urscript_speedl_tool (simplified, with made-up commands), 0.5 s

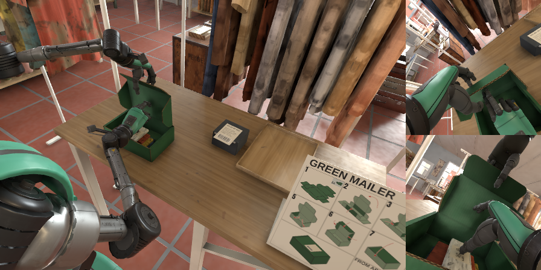R -204 608 773, 20 64 75, 32 -76 56, 96, tips 16 -11 124, 23 105 125, 6 105 126, -10 40 66, -21 39 60. L -187 478 796, 0 100 1, -49 1 -87, 52, tips 15 -10 124, 24 -83 125, 6 -72 122, -10 -40 67, -22 -39 59. Base. Camera 714, 5 66 75, 100 -7 0

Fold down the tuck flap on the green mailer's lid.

right: speedl(in_tool([0.000, 0.000, 0.000, 0.00, 0.00, 0.00]), a=5)
right: rq_move(0)
right: set_thumb([-0.002, 0.005, 0.002])
right: set_index([0.000, 0.000, 0.000])
right: set_middle([0.000, 0.002, -0.002])
right: set_ring([0.000, 0.000, 0.000])
right: set_little([0.000, 0.000, 0.000])
left: speedl(in_tool([0.002, 0.006, -0.108, 0.08, 0.00, -0.01]), a=5)
left: rq_move(87)
left: set_thumb([0.000, 0.000, 0.000])
left: set_index([0.001, -0.003, 0.000])
left: set_middle([0.000, 0.008, -0.006])
left: set_ring([0.000, 0.000, 0.000])
left: set_little([0.000, 0.000, 0.000])
set_base([0.000, 0.000, 0.000])
